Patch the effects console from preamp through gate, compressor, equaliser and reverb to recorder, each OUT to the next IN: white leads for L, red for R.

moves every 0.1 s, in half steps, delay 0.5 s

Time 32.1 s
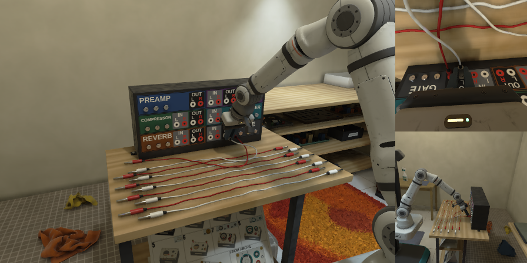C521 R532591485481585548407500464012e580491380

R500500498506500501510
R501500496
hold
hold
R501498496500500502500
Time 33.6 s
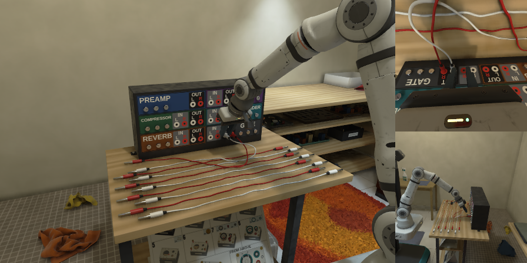C521 R524583473475585547411500454022e583486370

R368512429500442500500
R368516431500442500500
R368522431500440500500
R371526434498440500500
R378532439498442500500
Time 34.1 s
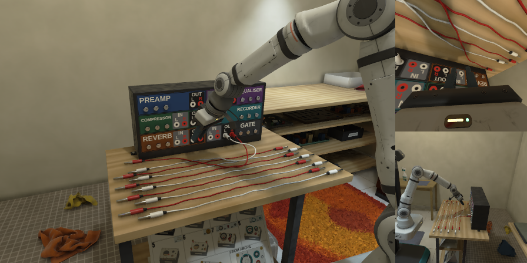C521 R494581453456585530444501417022e577487367

R390536444500442500500
R412538454500442502500
R435538465500444502500
R462534478500458500500
R481524486500472500500
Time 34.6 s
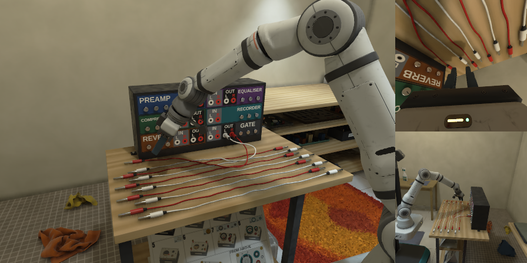C521 R462586437448585505492500400022e560496374

R494512491500486500500
R499506496
hold
hold
R502504500500500500496
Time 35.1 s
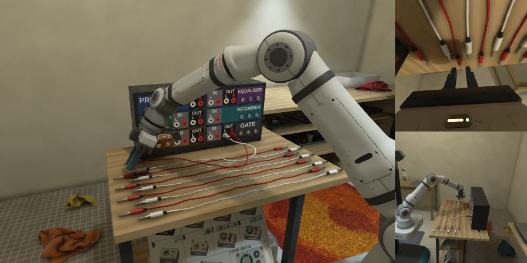C521 R447594429450585483532500405022e547507381

R502508500
R502512502
R502512502
R502512502498500502500
R504512501
R504512501
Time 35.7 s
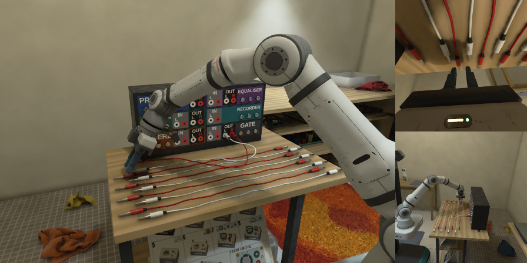C521 R447595429451585482534500406020e546508381

R502512498
R499512496
R499512496
R502510498
R502512498
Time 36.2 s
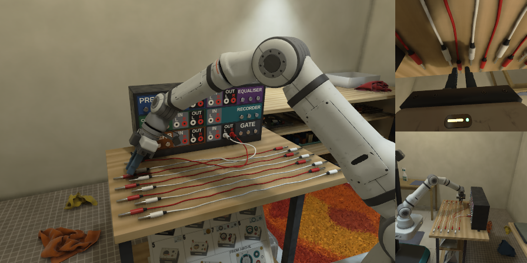C521 R447598430450584481534500406018e546509383

R500512498
R499512496
R501510496
R501510496
R503502497
